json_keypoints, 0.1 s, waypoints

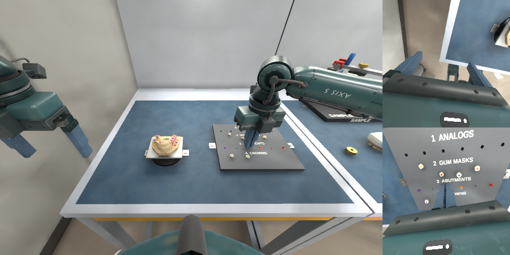R 424 -175 32, 0 0 -100, 14 -99 0, 3. L 311 277 124, 0 0 -100, 0 -100 0, 110. Base. Head 0 40. Camera 114 0 350, 77 0 -64, 0 -100 0
{"right": {"points": [423.4, -175.6, 152.3, 422.1, -164.2, 32.3, 425.3, -186.6, 32.3]}, "left": {"points": [311.4, 276.6, 243.9, 311.4, 211.6, 123.9, 311.3, 341.6, 123.9]}, "base": [0.0, 0.0, 0.000], "head": [0.001, 0.697]}

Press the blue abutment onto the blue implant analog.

{"right": {"points": [424.6, -127.7, 186.1, 423.4, -117.7, 66.1, 426.3, -137.5, 66.1]}, "left": {"points": [311.1, 276.9, 243.9, 311.2, 211.8, 123.9, 311.1, 341.8, 123.9]}, "base": [-0.1, 0.0, 0.000], "head": [0.005, 0.698]}
